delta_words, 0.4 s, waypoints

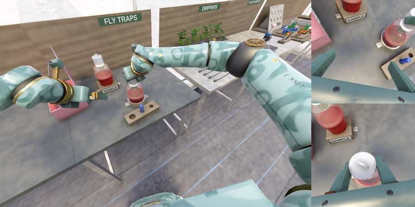R -118 333 477, -39 75 54, 82 1 57, 48. L -264 315 321, 5 76 65, 100 0 -8, 110. Base. Camera 500, 0 74 67, 100 0 0

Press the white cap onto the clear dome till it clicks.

R right 1 up 1 away 1 close 10 L left 1 down 1 away 2 tipaway 0 B500500500
